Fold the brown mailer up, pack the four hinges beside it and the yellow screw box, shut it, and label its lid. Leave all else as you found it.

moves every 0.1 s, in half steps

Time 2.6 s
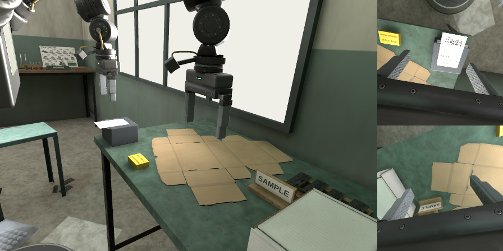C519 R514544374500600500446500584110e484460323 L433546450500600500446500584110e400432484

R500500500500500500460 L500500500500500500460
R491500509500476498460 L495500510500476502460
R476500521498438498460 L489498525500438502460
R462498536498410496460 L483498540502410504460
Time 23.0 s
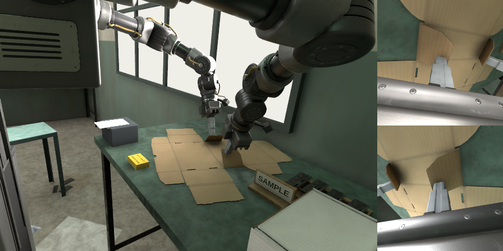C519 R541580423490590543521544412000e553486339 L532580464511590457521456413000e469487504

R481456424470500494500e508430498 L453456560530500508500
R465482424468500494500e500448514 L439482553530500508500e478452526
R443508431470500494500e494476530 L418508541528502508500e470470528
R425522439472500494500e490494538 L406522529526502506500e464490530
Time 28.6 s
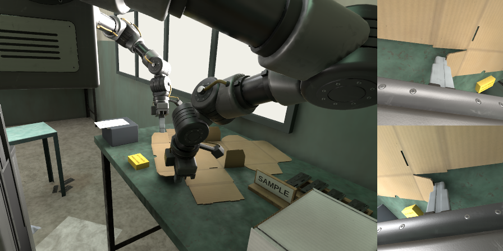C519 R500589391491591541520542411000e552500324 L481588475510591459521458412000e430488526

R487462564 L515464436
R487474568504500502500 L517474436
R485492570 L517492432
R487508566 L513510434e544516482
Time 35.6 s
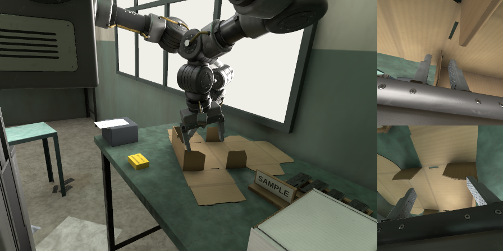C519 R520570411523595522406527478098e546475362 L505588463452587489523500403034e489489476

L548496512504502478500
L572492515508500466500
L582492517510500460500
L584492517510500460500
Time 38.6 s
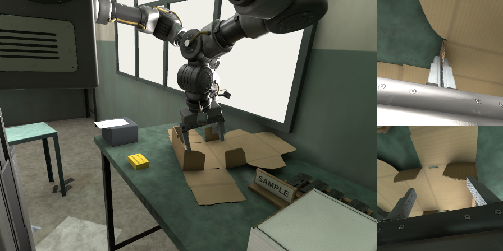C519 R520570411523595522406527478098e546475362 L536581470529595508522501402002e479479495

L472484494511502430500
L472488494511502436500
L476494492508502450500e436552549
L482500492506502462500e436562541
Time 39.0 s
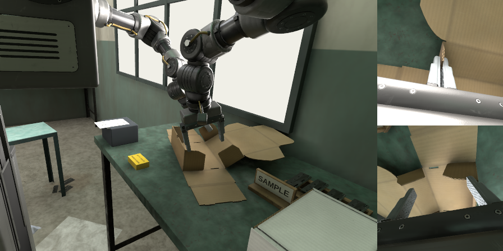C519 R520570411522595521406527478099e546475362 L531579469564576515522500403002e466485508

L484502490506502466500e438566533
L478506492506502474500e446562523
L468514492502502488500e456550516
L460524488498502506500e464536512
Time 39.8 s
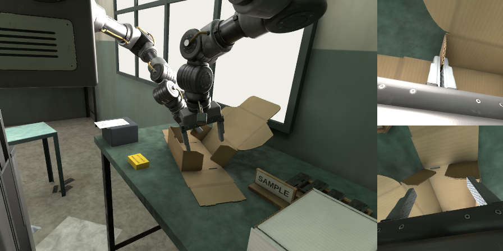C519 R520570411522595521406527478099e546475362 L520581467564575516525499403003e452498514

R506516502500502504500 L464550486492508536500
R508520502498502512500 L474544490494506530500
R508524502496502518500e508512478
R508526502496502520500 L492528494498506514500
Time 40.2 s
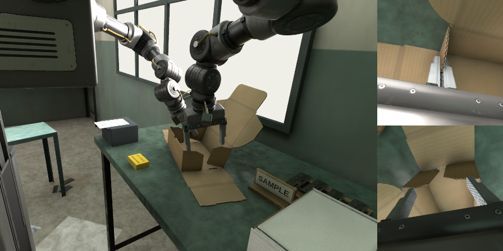C519 R520572411511598519404515478099e548476357 L516584466556582513524500403003e455497512

R506528504494502522500
R506526504496502520500
R506522504498502510500
R506524500
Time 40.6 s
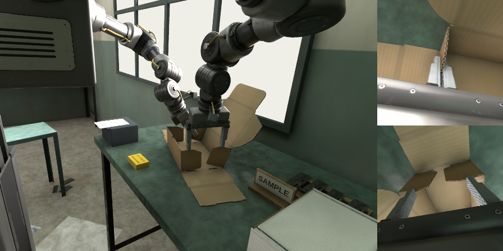C519 R520573411502599517403505478099e549478353 L516584466555582513523500403002e455497512

hold
hold
L498524496498504508512
hold
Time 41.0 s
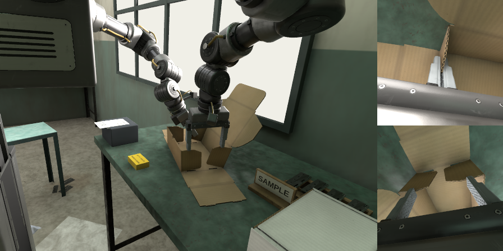C519 R520573411502598517403506478099e549478354 L516584466555582513523500403003e455497512

hold
hold
L496492498
L474460494
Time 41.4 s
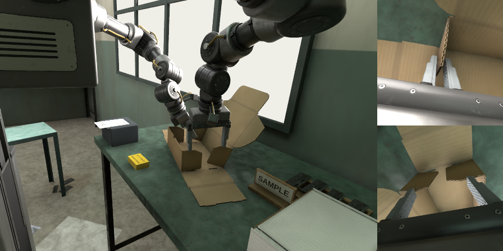C519 R521573412503598518403507479100e549477354 L514585465553584512522500402014e456497512

R498524496496498508500 L458432498500500504500
R494526496496496510500 L454430512498498508500
R490528494496496510500 L458444534496496514500
R488528494496496510500 L463466566494494524500
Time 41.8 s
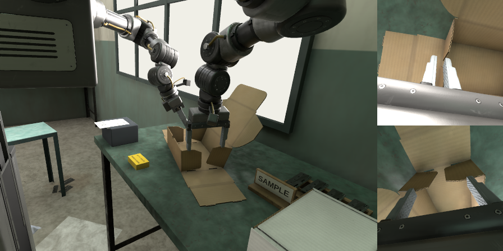C519 R521573411502598518403506478099e549478353 L505572467549586511523500403014e454487516

R486530492494494510500 L469484590494494532500e450444536
R488530492494494510500 L473500602494494534500e450454530
R490532492496494508500 L477510602496496536500
L483520600498498538500
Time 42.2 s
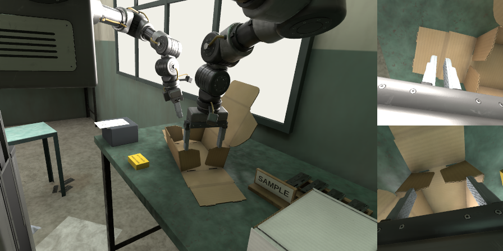C519 R518573411497599517403501474098e550478353 L498572489525596509526502404014e444478522

L487528598500498540500
L489534598502498540500
L491544586502498534500
L495564558502498522500
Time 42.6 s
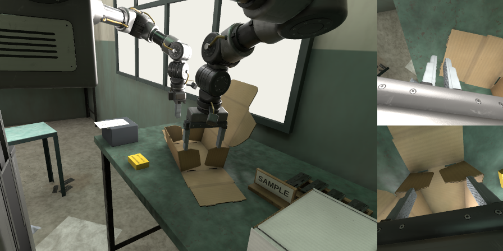C519 R518573411496599517403501474098e550478353 L495579507501600510526509404014e447478521

L498568532502498512500
L502546512
L504516504
hold
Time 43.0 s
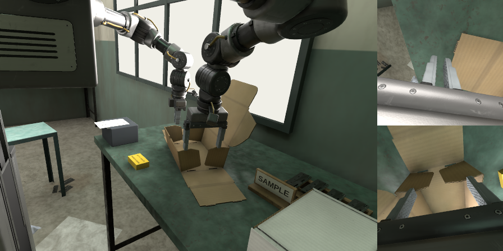C519 R518573411496599517403501474098e550478353 L495586510497599510527511404014e450483519

hold
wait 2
L506504500
L508504500
hold
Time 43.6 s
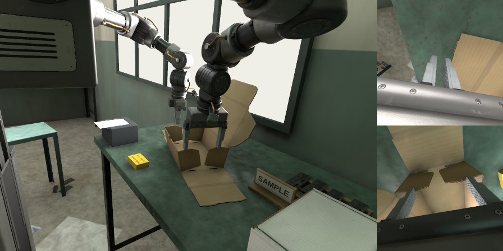C519 R518573411496599517404501474098e550478352 L495586509497599511527511404014e450483518

L506502502
hold
hold
R500530494496500500468 L504524502
R498530494 L504542502
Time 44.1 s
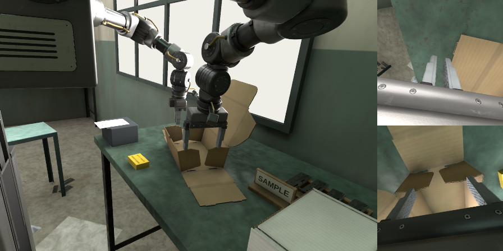C519 R518573411496599516403500474099e550478353 L496587510498599511527511404014e450484518

L502542500
L504524496
R500526494 L506508486e510500494
L508506476
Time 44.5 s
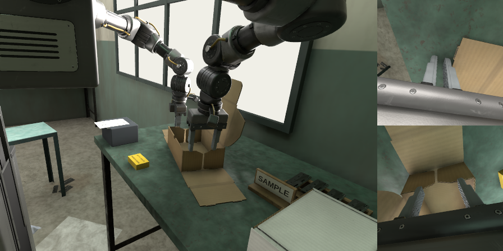C519 R518574411495599515403499474066e550479353 L496592510497599511527511404013e452487517

L508506474498502500500
L506504484
L504498490
L504490490
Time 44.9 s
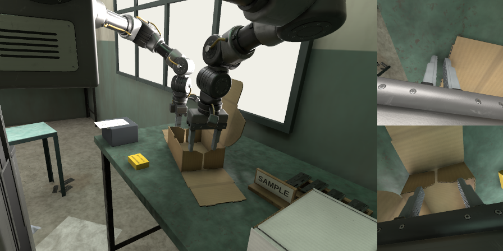C519 R518574411495599515403499474066e550479353 L496592507497599511526511404013e453487516

L504478490492500498500
L504470486486500494500
L506462482482500486500
L508454478480500480500
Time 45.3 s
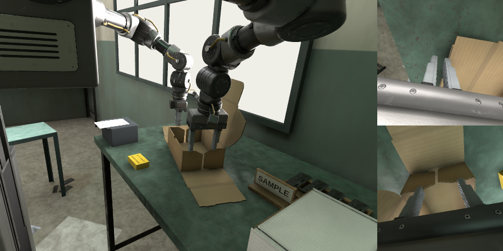C519 R518574411495599515403499474065e549479353 L497587506501600505527504404013e448484519

L510442472480500474500
L512432464480500470500
L514426454480498470500
L515424444482498470500
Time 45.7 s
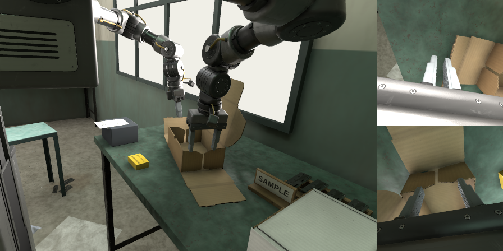C519 R518574411495599515403500474065e549479353 L498574500520598492526487404014e434479526

L519428432484496470500e450480517
L521438430486496472500
L514464452492496482500
L508486480
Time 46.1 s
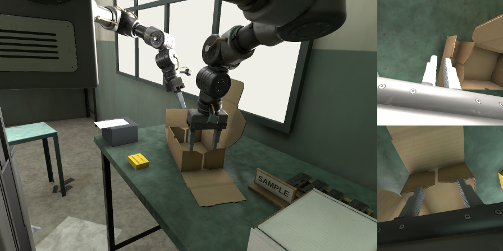C519 R518574411495599515403500474066e549479353 L502562488537592486525475407014e427476528

hold
L502502500
hold
R494520496
R490520494
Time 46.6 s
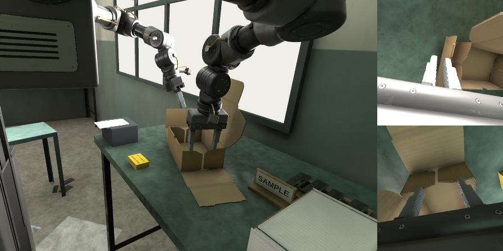C519 R518574411495599515403500474065e549479353 L502562488538591485526474407014e426476528

R488520494
hold
R492522496500500498500
R494522496
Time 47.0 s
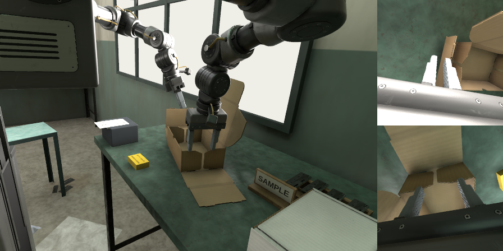C519 R517574410495599515403499474065e549479353 L502562488538591485526474407014e426476528

hold
hold
R492522496500500496495
R490522494
hold
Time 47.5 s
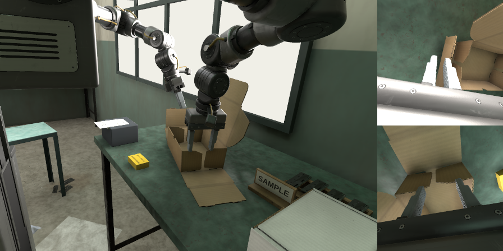C519 R516574410495599516403499474060e549479353 L502562488538591485526474407014e426476528

R494522496
hold
hold
hold
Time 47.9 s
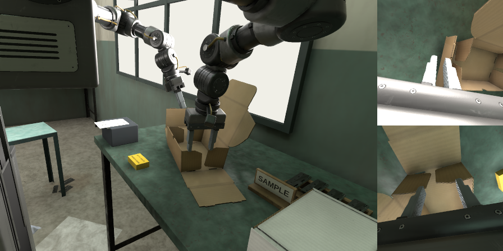C519 R516574410495599516403499474059e549479353 L502562488538591485526474407014e426476528

R492522496496500506500
R490522496494500514500
R492522496496500512500
hold
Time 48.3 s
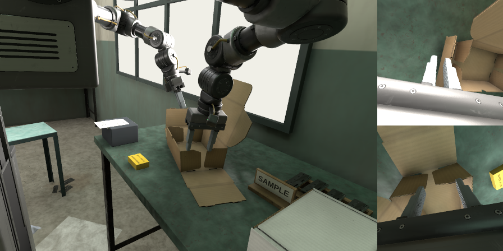C519 R515574410487598513404491474060e550480352 L502562488538591485526474407014e426476528

hold
R496522496498500504494
R494524496498500508500
hold
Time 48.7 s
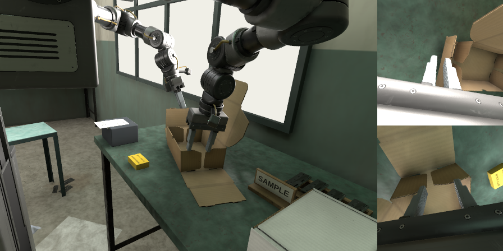C519 R515574410483598513404487474053e550481351 L502562488538591485526474407014e426476528

hold
hold
hold
hold
R494524496496500510493
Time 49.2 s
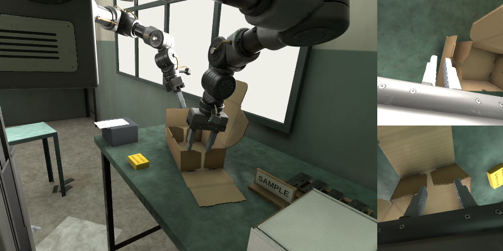C519 R515574410482598513405486474053e550481351 L502562488538591485526474407014e426476528

R494526496492500518500
R496526496494502514500
R496522496
hold
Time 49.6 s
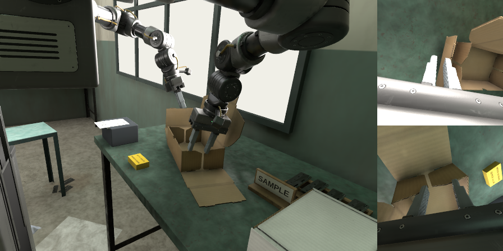C519 R514575410475596510406478475046e550483350 L502562488538591485526474407014e426476528

hold
hold
hold
L504498492498500496540
L506494482496498490540
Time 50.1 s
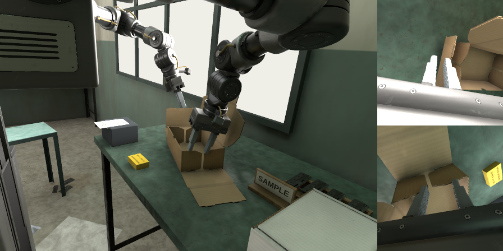C519 R514575410475596510406478475046e550483350 L502561487540591485525473407014e426477528

L508492472496498488540
L510492466498498488540
L512496458498498490540
L514500452498498492540
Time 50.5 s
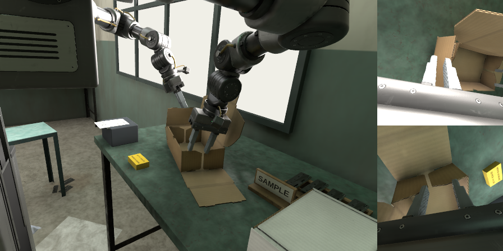C519 R514575410475596510406478475046e550483350 L503560481547587484525470408014e425479528

L517506440498500496540
L519514432500500500540
L519524430502500502540
L519534434506500502531e578520469
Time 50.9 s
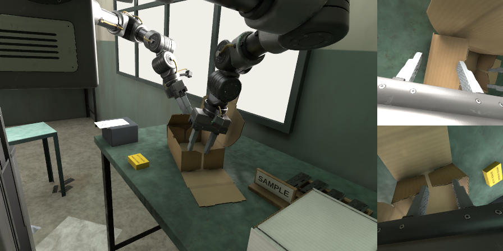C519 R514575410475596510406478475046e550483350 L507563466548586485525470408075e436482525

L515548446510500504500e578524465
L512558458514500504500e578528455
L506566476522500506500e574530457
L502564494526502508500
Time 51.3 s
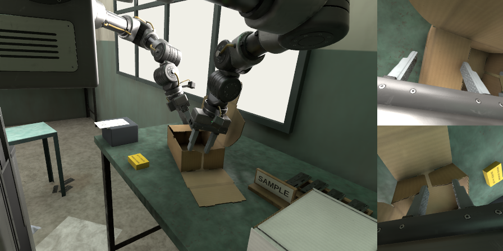C519 R514575410475596511406478475046e550483350 L509574459546589495526482405085e452488517

L498562512530502510500
R494520494498498502500 L494556526530500510500
L492546534522500506500
L492536536
